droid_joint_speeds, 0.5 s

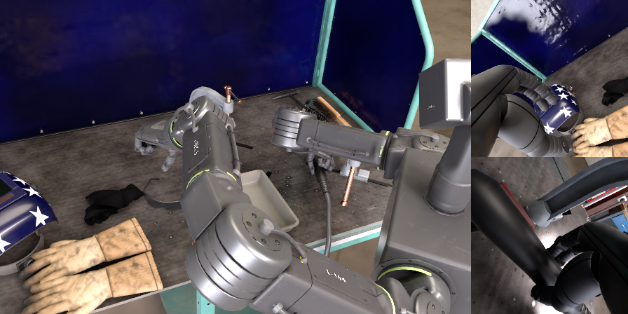R joints 85 5 120 77 -137 -64 88, 332 -538 940, -11 17 -98, -89 -45 2, 21, tips 13 22 104, 21 54 105, 5 57 105, -8 34 49, -18 34 44. L joints 132 28 -113 101 80 -53 61, 575 28 1318, 25 -3 -97, -91 33 -25, 40, tips 13 -12 105, 20 -65 105, 5 -66 105, -9 -34 56, -18 -33 50. Torso joints 843. Camera 180 677 1913, 26 -74 -62, -93 -37 5

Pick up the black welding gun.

[0.59, -0.36, 0.29, 0.49, -0.24, 0.12, 0.15, 0.96, 0.000, 0.000, 0.000, 0.000, 0.000, 0.000, 0.000, 0.000, 0.000, 0.000, 0.002, -0.003, 0.000, 0.000, 0.000, -0.10, 0.49, 0.00, 0.40, -0.79, 0.82, -0.48, 0.59, 0.000, -0.003, -0.001, 0.000, 0.001, 0.000, 0.000, 0.001, -0.001, 0.001, 0.001, 0.000, 0.000, 0.000, 0.000, -0.001]
